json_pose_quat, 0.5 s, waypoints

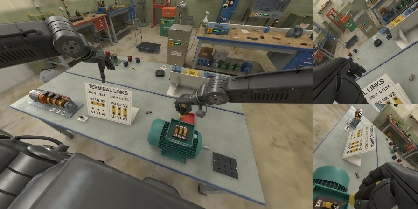R 445 10 400, 2 -7 -100, 36 93 -6, 21, tips 13 21 104, 19 50 104, 3 59 104, -11 50 101, -23 53 92. L 443 370 527, 0 0 -100, -98 -21 0, 81, tips 13 10 103, 18 -89 104, 3 -90 105, -11 -90 102, -24 -88 86. Base. Camera 125 27 802, 61 21 -77, 33 -94 0
{"right": {"position": [0.445, 0.010, 0.400], "rotation": [0.017, 0.185, 0.982, -0.031], "gripper": 0.021, "thumb": [0.013, 0.021, 0.104], "index": [0.019, 0.050, 0.104], "middle": [0.003, 0.059, 0.104], "ring": [-0.011, 0.050, 0.101], "little": [-0.023, 0.053, 0.092]}, "left": {"position": [0.443, 0.370, 0.527], "rotation": [0.001, 0.778, -0.629, -0.001], "gripper": 0.081, "thumb": [0.013, 0.010, 0.103], "index": [0.018, -0.089, 0.104], "middle": [0.003, -0.090, 0.105], "ring": [-0.011, -0.090, 0.102], "little": [-0.024, -0.088, 0.086]}, "base": [0.000, 0.000, 0.000]}

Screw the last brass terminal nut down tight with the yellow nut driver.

{"right": {"position": [0.453, 0.015, 0.399], "rotation": [0.003, 0.670, 0.741, -0.032], "gripper": 0.006, "thumb": [0.016, 0.046, 0.096], "index": [0.017, 0.037, 0.099], "middle": [0.004, 0.051, 0.102], "ring": [-0.010, 0.049, 0.101]}, "left": {"rotation": [0.001, 0.777, -0.629, 0.000]}}
